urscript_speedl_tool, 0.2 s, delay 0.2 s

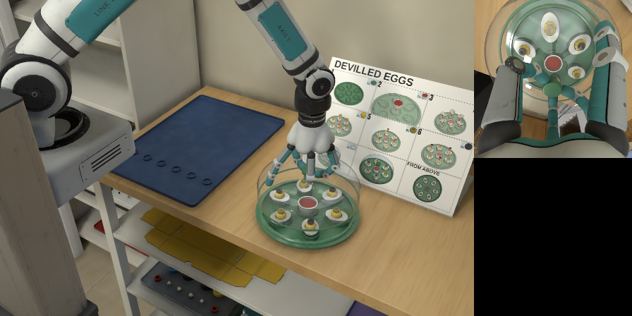R 142 745 958, 0 100 0, 51 0 -86, 27, tips 0 -23 132, 93 -30 144, 12 16 132, -13 17 133, -92 -30 144. Base. Camera 867, -2 58 81, 100 4 0

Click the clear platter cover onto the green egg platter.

speedl(in_tool([0.001, -0.002, 0.075, 0.06, -0.01, 0.00]), a=5)
rq_move(236)
set_thumb([0.000, 0.000, 0.000])
set_index([0.000, 0.000, 0.000])
set_middle([0.000, 0.000, 0.000])
set_ring([0.000, 0.000, 0.000])
set_little([0.000, 0.000, 0.000])
set_base([0.000, 0.000, 0.00])
